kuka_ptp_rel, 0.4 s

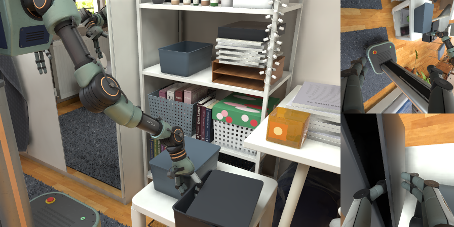R joints -13 37 59 18 -47 -94, 256 -637 549, 1 -39 -92, 1 92 -39, 16, tips 0 -18 145, 12 16 146, -12 16 146. L joints -7 55 125 -87 92 -69, 326 231 909, -16 -60 -79, -17 -77 62, 126, tips 0 75 145, 12 -74 147, -12 -74 147. Torso joints 665. Camera -585 -1107 1282, 76 51 -39, 56 -83 -1

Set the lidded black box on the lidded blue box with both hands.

R: GRIP(4.3)
R: SET_thumb({thumb_x 0.0, thumb_y 5.3, thumb_z 0.0})
R: SET_index({index_x 0.0, index_y -4.8, index_z 0.1})
R: SET_middle({middle_x 0.0, middle_y -5.1, middle_z 0.1})
